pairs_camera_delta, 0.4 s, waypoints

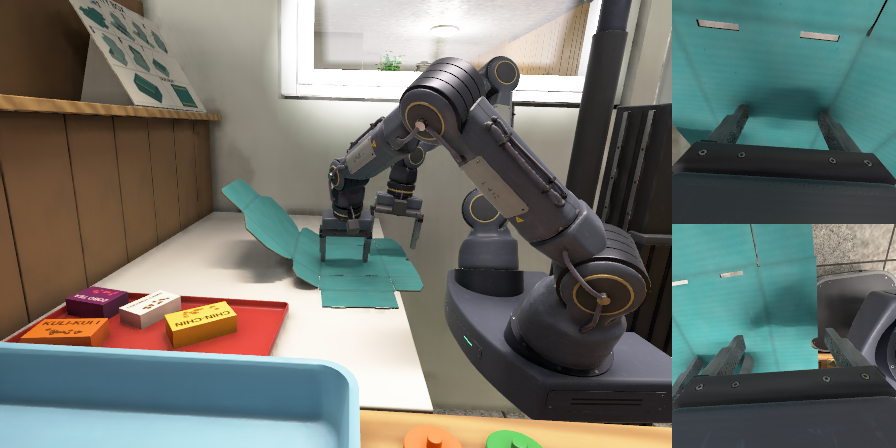R 141 43 980, -14 96 25, 99 14 1, 104. L 20 79 932, -4 84 54, -100 -2 -4, 91. Base. Camera 323, 3 -97 -25

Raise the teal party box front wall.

R: position x=-5 y=+27 z=+6 rotation rx=-0.1 ry=+0.5 rz=-0.1 | L: position x=+0 y=+15 z=+3 rotation rx=-0.6 ry=-0.1 rz=-0.2 grip=+1 | base forward=+0 left=+0 turn_left=+0.0
